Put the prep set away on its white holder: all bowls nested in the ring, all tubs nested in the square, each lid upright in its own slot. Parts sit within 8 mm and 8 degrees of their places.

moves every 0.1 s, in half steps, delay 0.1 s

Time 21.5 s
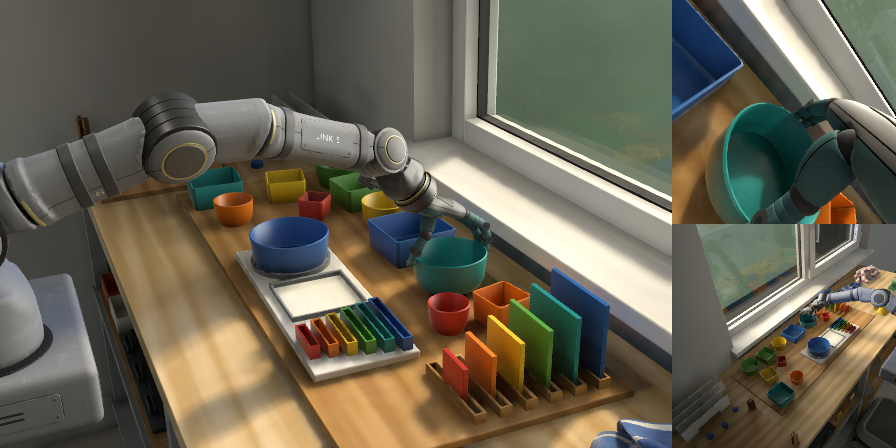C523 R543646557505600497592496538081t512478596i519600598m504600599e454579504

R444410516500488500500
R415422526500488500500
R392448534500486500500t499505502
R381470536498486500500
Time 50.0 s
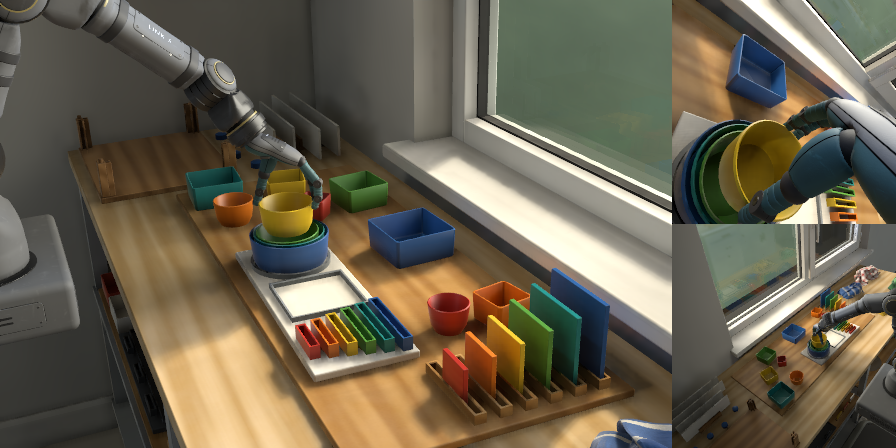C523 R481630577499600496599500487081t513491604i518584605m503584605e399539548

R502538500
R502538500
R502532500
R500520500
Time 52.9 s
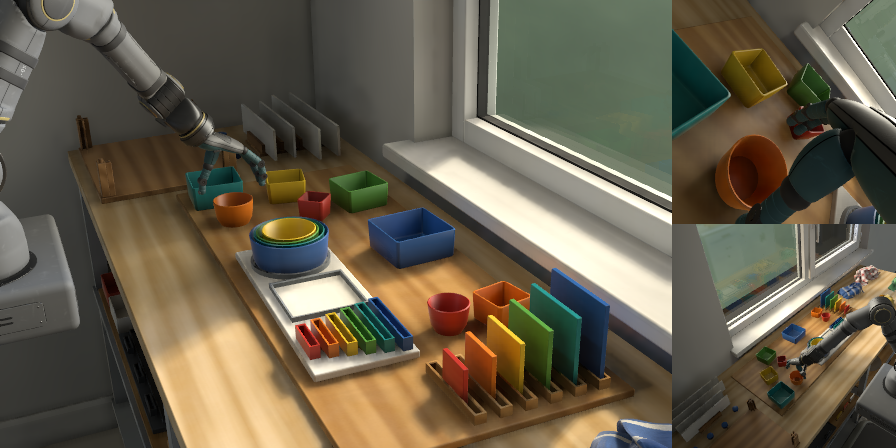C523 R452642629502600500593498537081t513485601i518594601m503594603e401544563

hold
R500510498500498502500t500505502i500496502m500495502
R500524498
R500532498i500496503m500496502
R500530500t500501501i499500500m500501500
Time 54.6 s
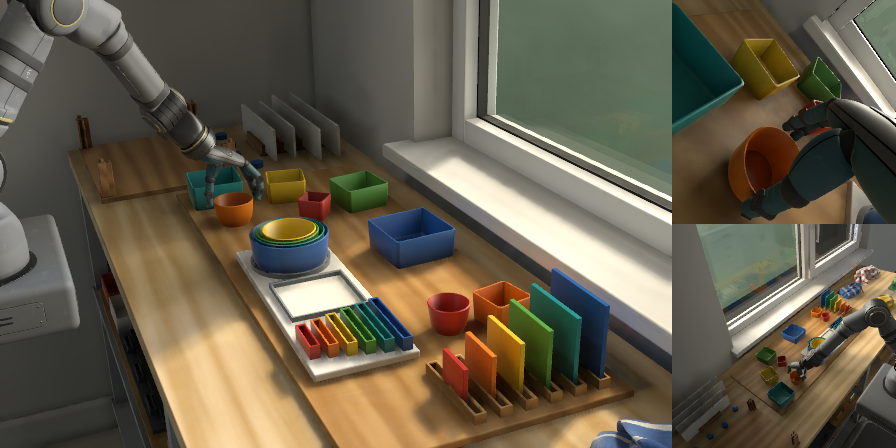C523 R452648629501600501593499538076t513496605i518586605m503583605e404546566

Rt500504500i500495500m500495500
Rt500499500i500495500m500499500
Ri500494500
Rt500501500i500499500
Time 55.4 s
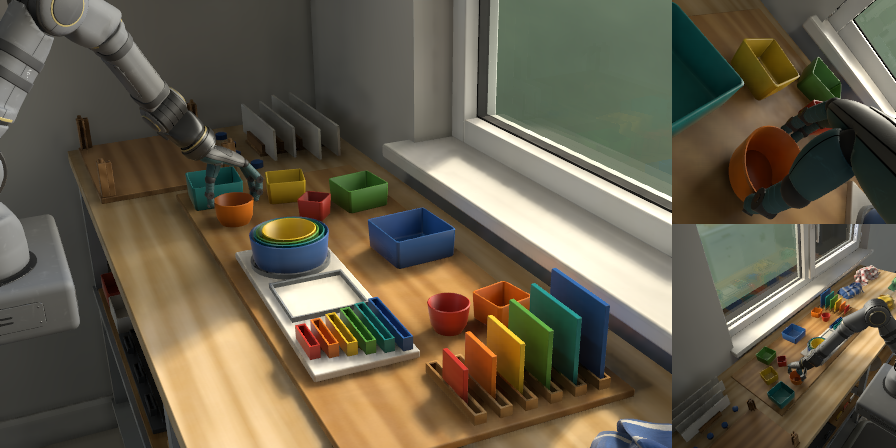C523 R452648629501600500593499538067t513500605i518580606m503580605e404546566

R503466495
R509444484500506500500
R517430469500514500500
R531428446500522500500
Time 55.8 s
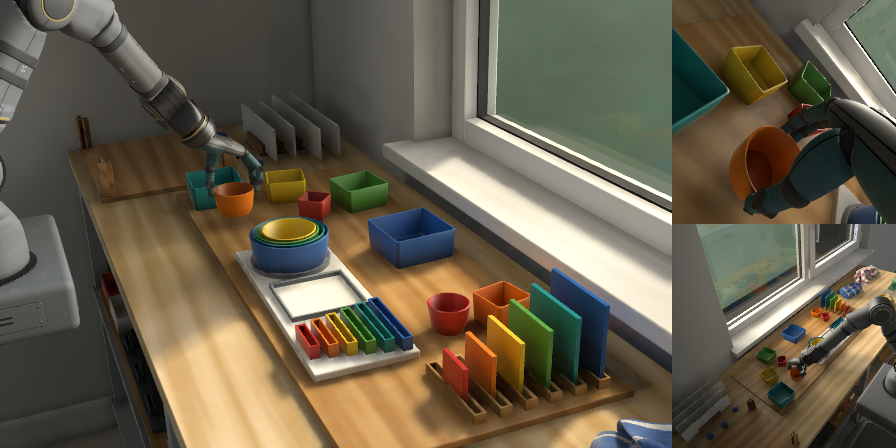C523 R453641627501600501593499536067t513500605i518579606m503580605e402544563

R543436425500526500500
R554450409500528500500
R557464402500528500500
R559472398500528500500
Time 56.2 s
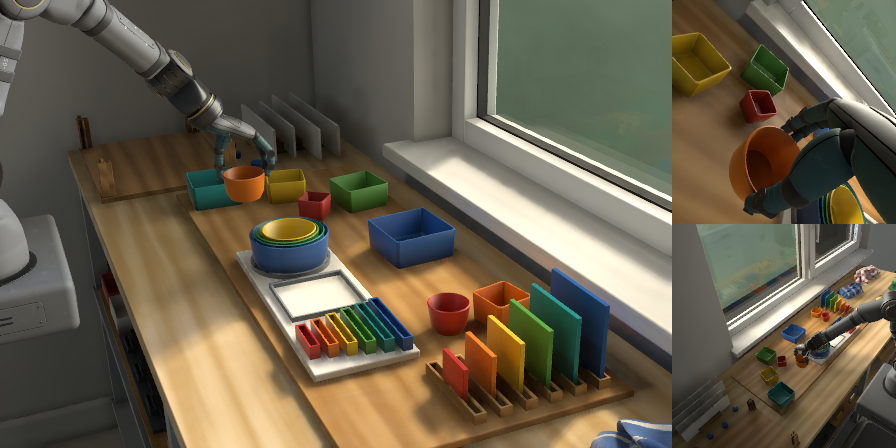C523 R461630613501600501598499520067t513500605i518579606m503580605e396539555

R561476397498528500500
R560478395498528500500
R561482397498528500500
R557488400500526500500
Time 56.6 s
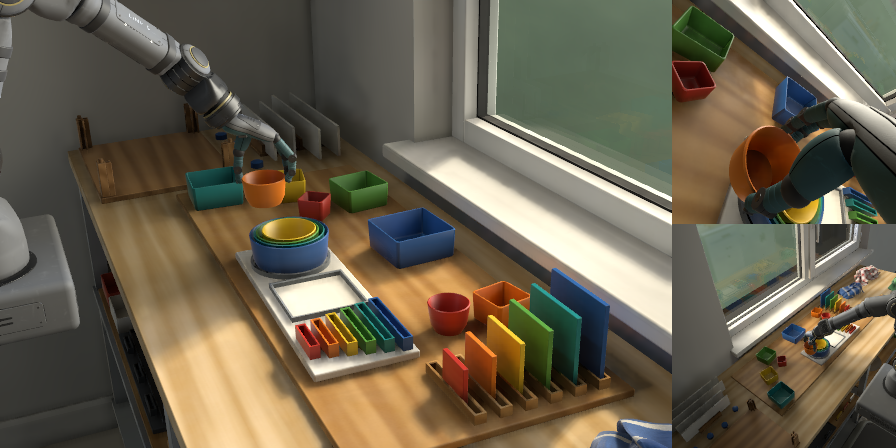C523 R472626594501600500600499502067t513500605i518579606m503580605e393537550

R553498409500524500500
R540512432500518500500
R526524455500512500500t502512501i499492501
R512520477
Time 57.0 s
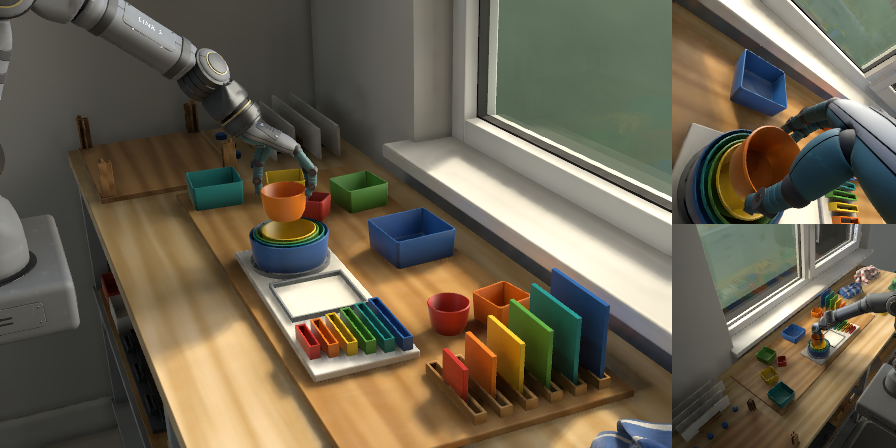C523 R480626579501600500599499488067t513500605i518579606m503580605e395537548

hold
hold
hold
R500502500498500500500
R500506502496500501500t499512500
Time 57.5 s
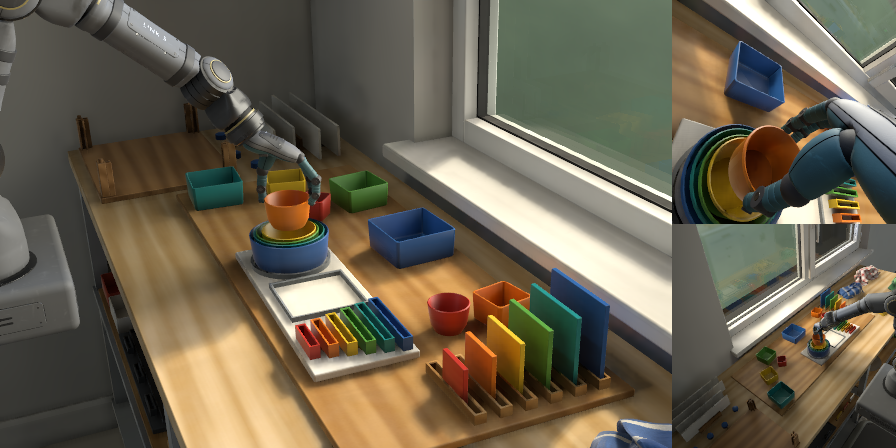C523 R481628577501600500599499487067t514500605i518579606m503580605e397538548

R500516502e512506500
R500524500e516508499
R500532498
R500536498
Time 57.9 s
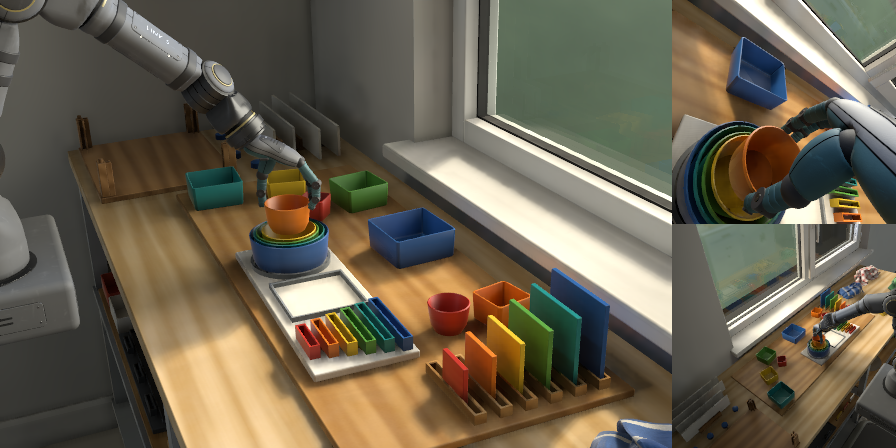C523 R481631577501600499599499486067t513500605i518579606m503580605e398539548

R500536500
R500532500
R500520500
hold
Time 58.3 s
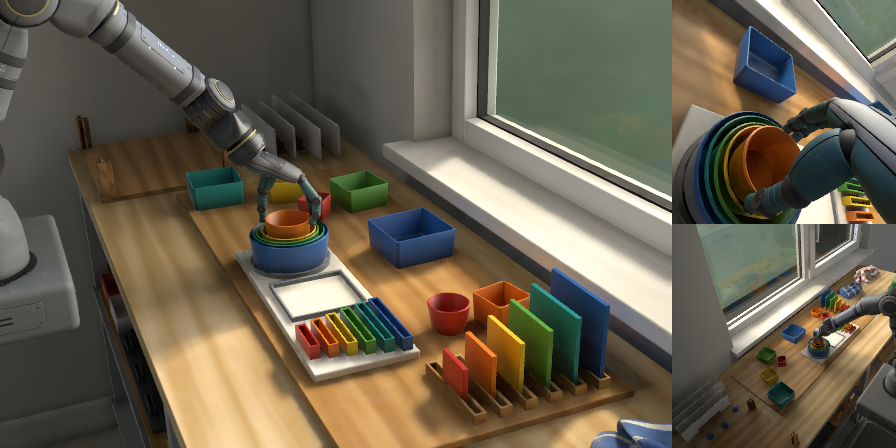C523 R481637577501600499599499487067t513500605i518579606m503580605e402540549

hold
hold
R502498500500502500500t500509500i500494500m500496500
Rt500503500i500498500m500499500
Rt500499500i500501500m500501500
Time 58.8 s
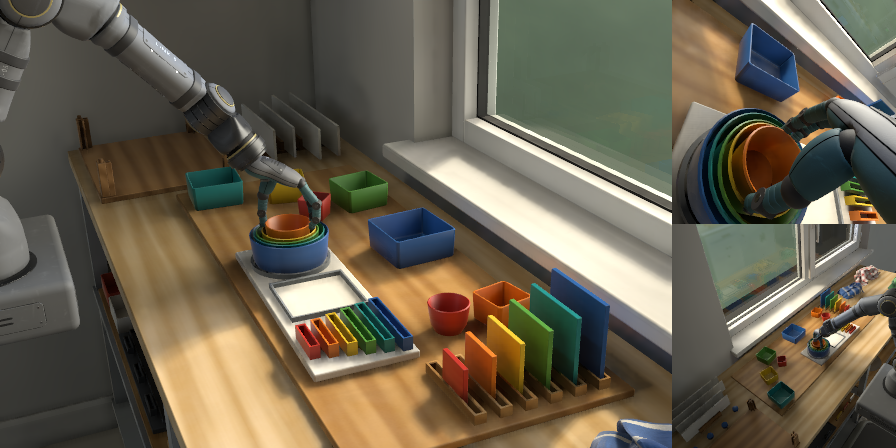C523 R481638577501600499599499486067t513500605i518579606m503580605e402541549

R502498500t500499500i500502500m500502500
R507484495t500498500i500502500m500502500
R518470485500502500500t500498500i500502500m500503500
R544472462500506500500t500494500i500505500m500505500
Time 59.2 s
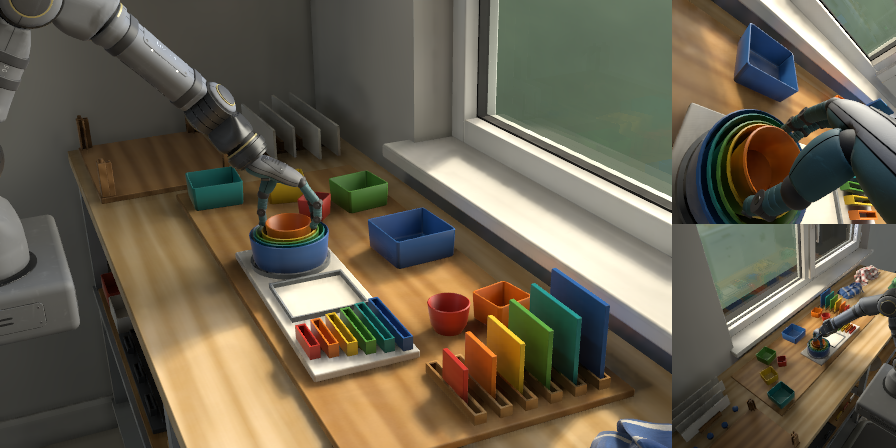C523 R481638577501600499599499486071t513498604i518581605m503582605e402541549

R570486436500508500500m500505500
R589502419500512500500
R596510413500512498500i500501500
R596514413502512498500
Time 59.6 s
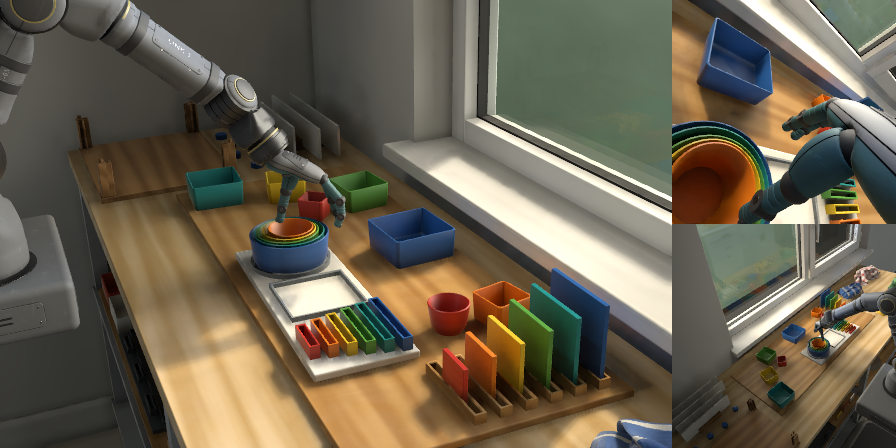C523 R492634567500600499598499481081t513492604i518586605m503587605e406542546

R596516413502512498500
R598516413502512498500
R598516413500512498500
R598516413500514498500e562572458
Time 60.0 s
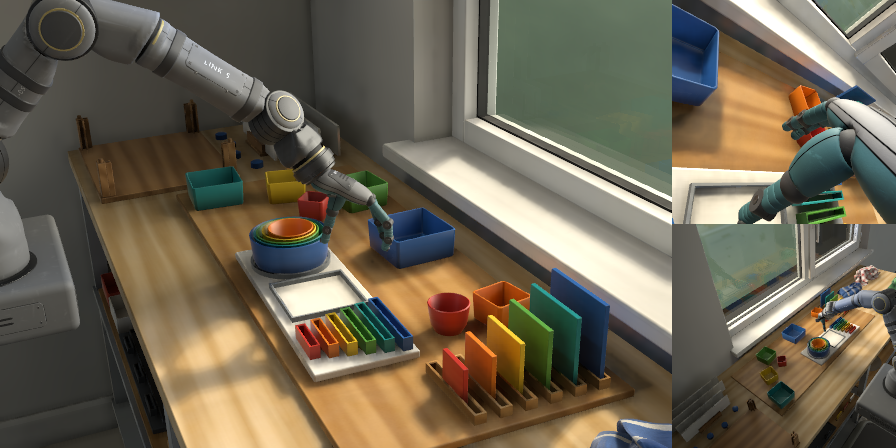C523 R510637551501600499596499473081t513492604i518587605m503587605e418551540

R598516413500514498500
R596516415500512498500
R591514420500510498500
R577512433500508498500
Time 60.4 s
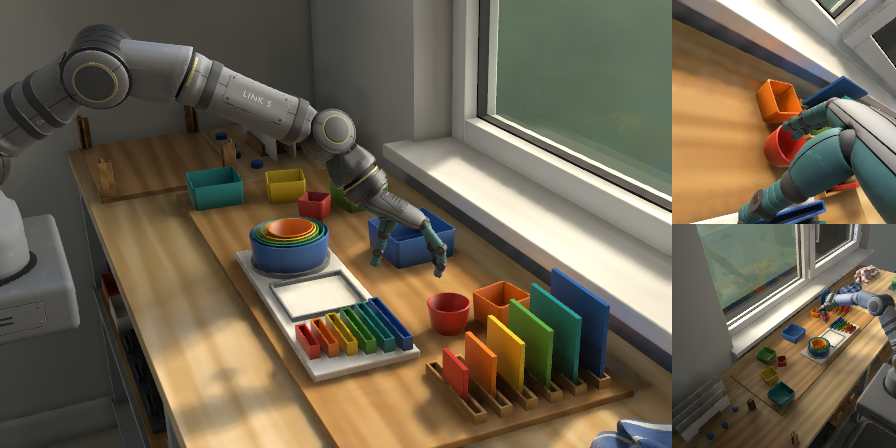C523 R528640535501600499594499465081t513492604i518587605m503587605e429566533

R558510449500506498500
R531506470500504498500
R514502487
hold
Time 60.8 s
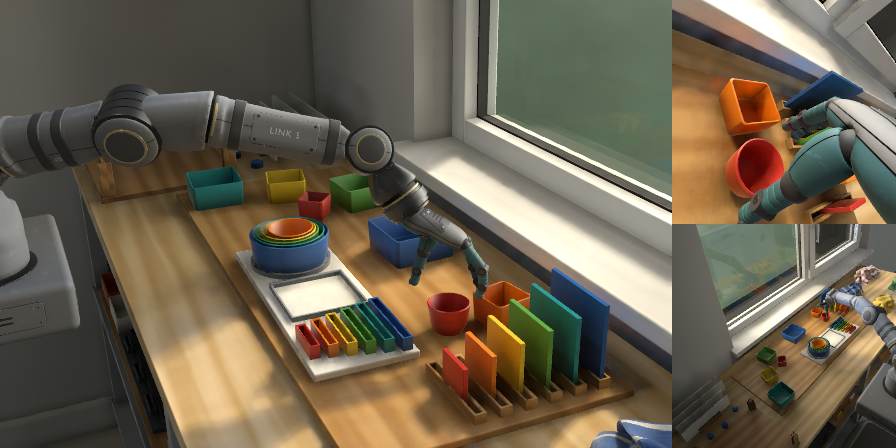C523 R539642524501600499592499461081t513492604i518587605m503587605e436584532

hold
hold
hold
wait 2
R498498502
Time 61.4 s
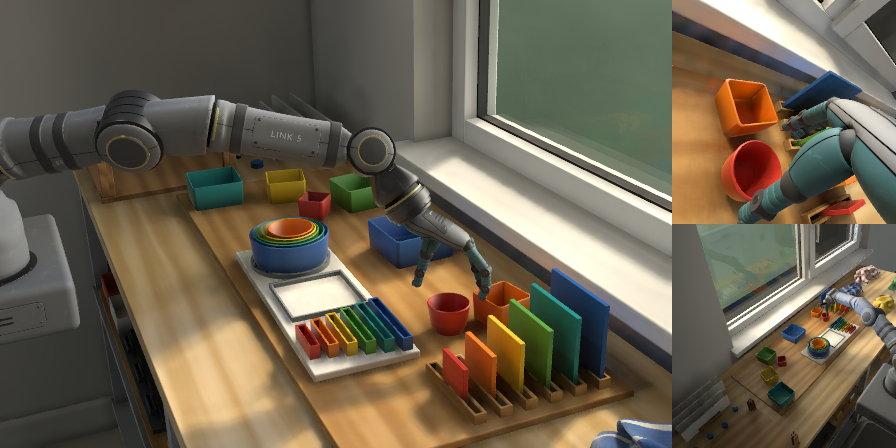C523 R540642524501600499592498461081t513492604i518587605m503587605e436585532

hold
hold
hold
R500514500t500504500i500498500m500497500
R500526500502500500500i500496500m500495500
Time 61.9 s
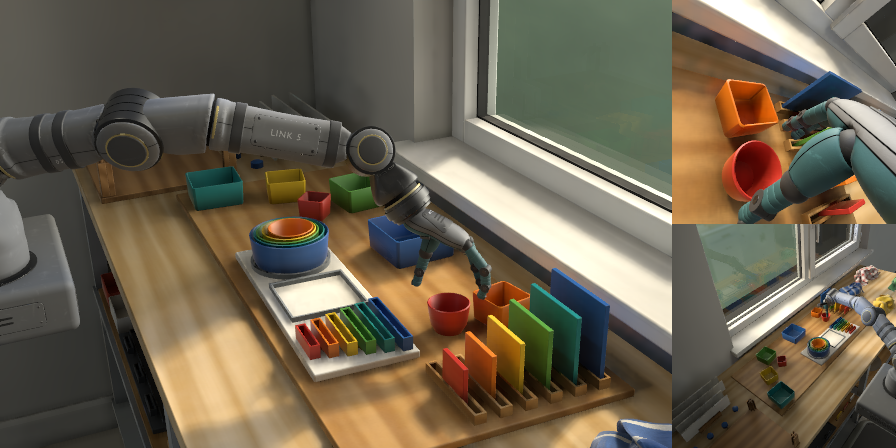C523 R539642524501600499592498461081t513492604i518587605m503587605e436585532

R500534500i500497500
R500532500i500500499
R500522500
hold
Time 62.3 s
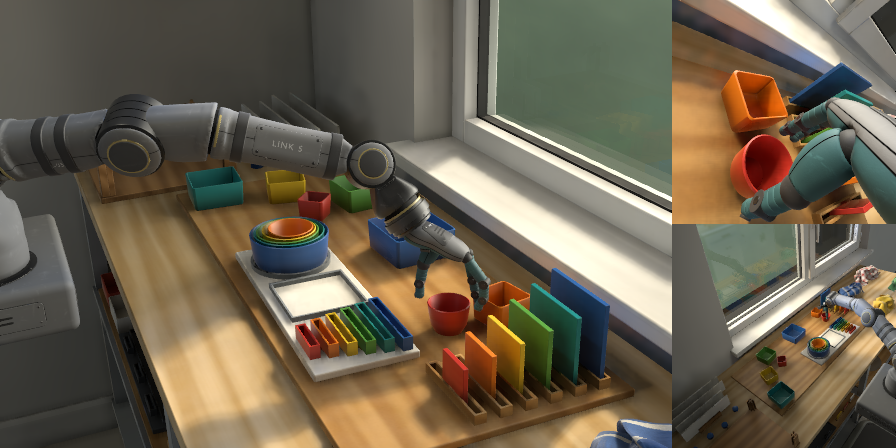C523 R540648524502600500592498461073t513496604i518580607m503583605e436587532

Ri500503498
Ri500503498
Ri500503498
Rt500505500i500506498m500497500
Rt500507500i500503498m500495500
Rt500507500i500503498
Rt500507500m500495500
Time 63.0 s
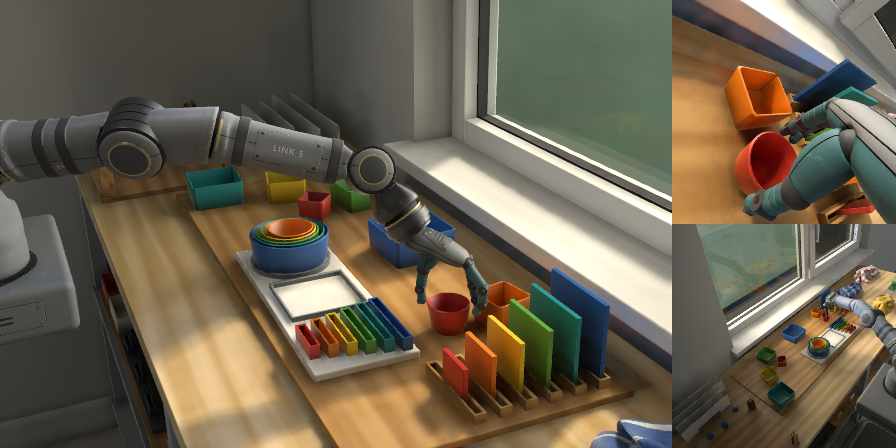C523 R540649524502600500592498461066t513501604i517580607m503579605e436588532

Rt500507500i501503498m500495500
Rt500507500i501504498m500495500
Rt500506500i501508498m500495500
Rt500503500i500507498m500499500
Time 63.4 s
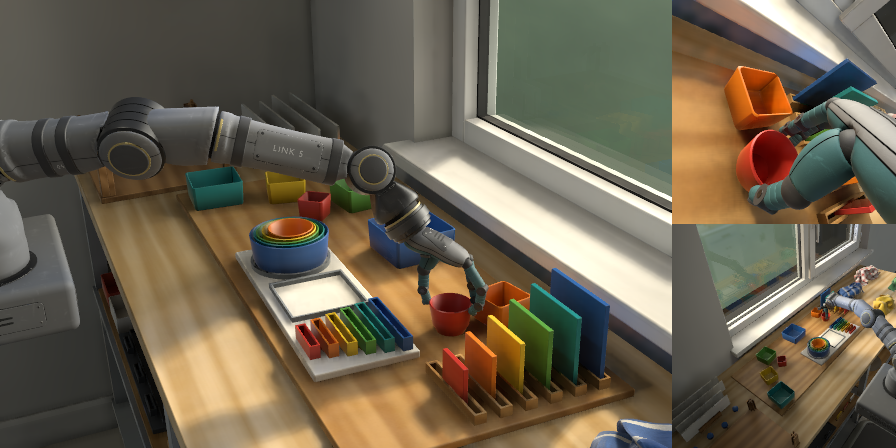C523 R540649524502600500592498461058t513507604i518579607m503575605e436588532

Rt500507500i500502499m500498499
Rt500512500i499495501m500496500
R498498500t500512500m500495500
R496484501t500512499i500494501m501492499
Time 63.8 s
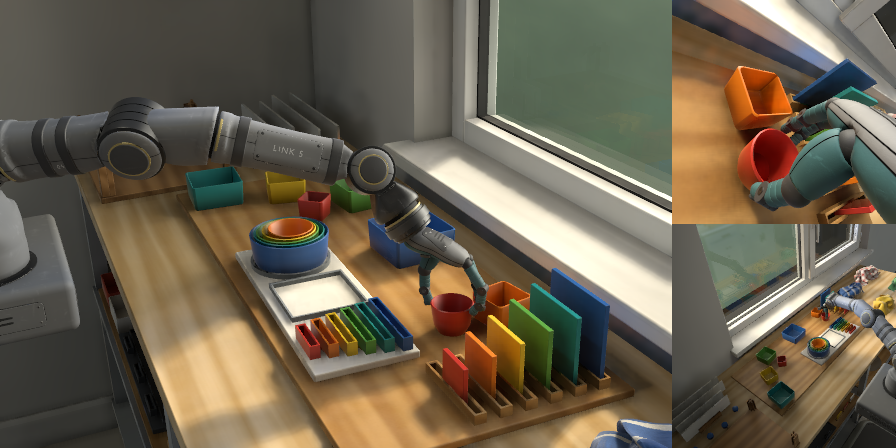C523 R540649524502600500592498461056t514510604i517581606m503576605e436588532

R493468505t499509499m501490499
R474456525500498500500t499509499
R451454545500494500500t499510499
R426456564500490500500
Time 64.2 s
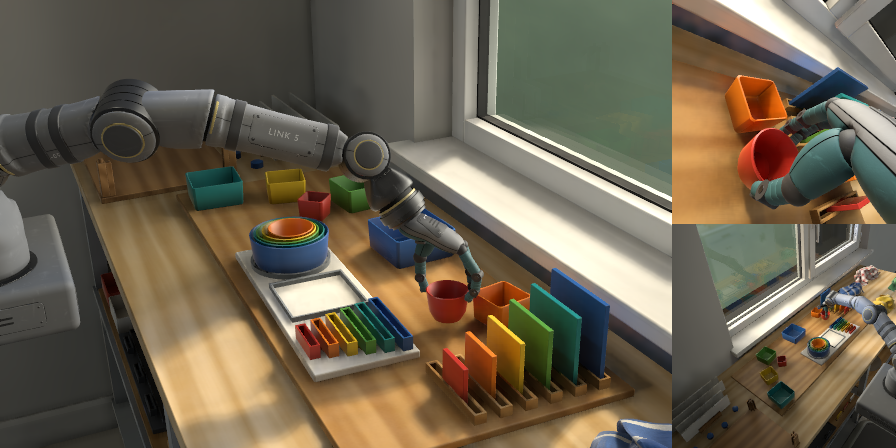C523 R537643527502600500592498462054t513511605i518578607m503576605e435582532

R414460573500488500500e443388512
R408464578500488502500e438402519
R409468580500488502500e440416525
R409468582500488502500e438424530
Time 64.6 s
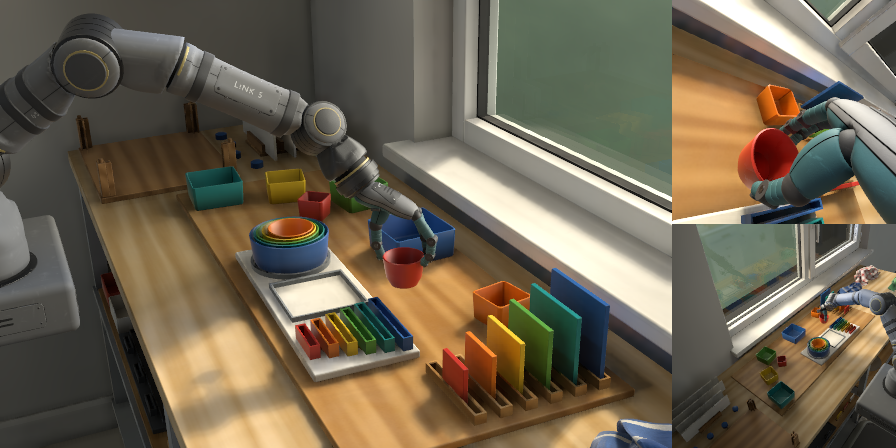C523 R521636541503600500595497469054t513511605i518578607m503576605e425560534

R409468582498488502500e436434530
R409468582498488502500e436442528
R409468582500488502500e433450524
R409470582500488502500e435456522
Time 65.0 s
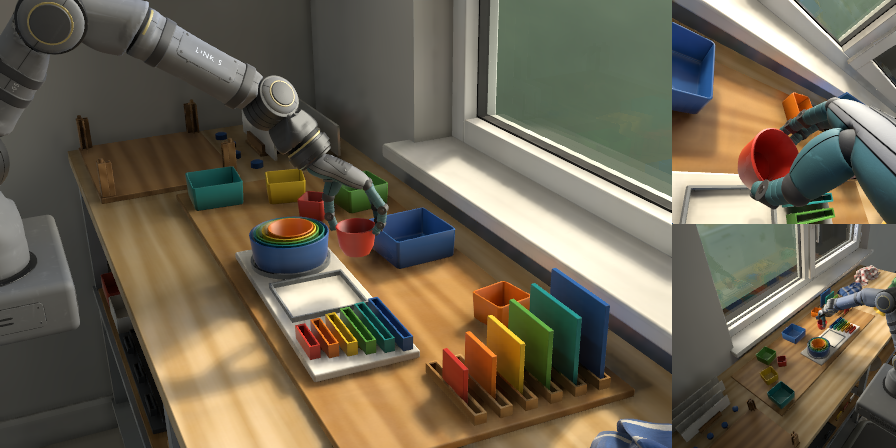C523 R505630556502600499597497476054t513511605i518578607m503576605e413547540

R409472582500488502500
R413478579498488502500
R420488574500490502500
R437506558500492502500
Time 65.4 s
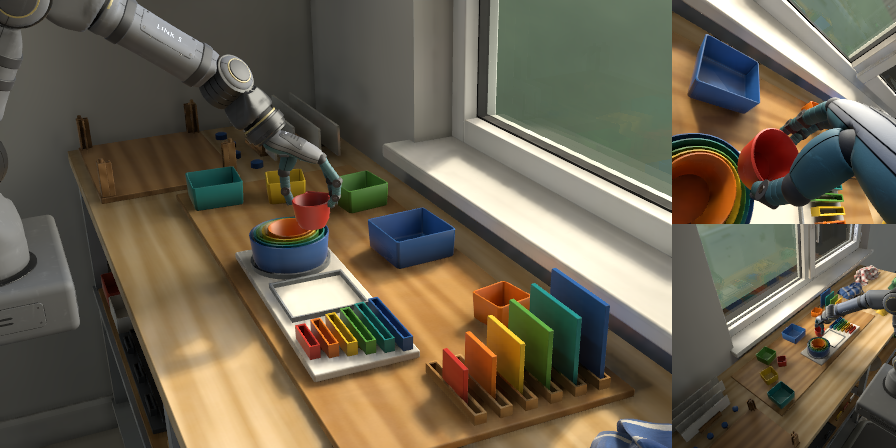C523 R488626570502600499599498483054t513511605i518578607m503576605e401539544

R458520538
R481518518
R493510507500498500500
hold
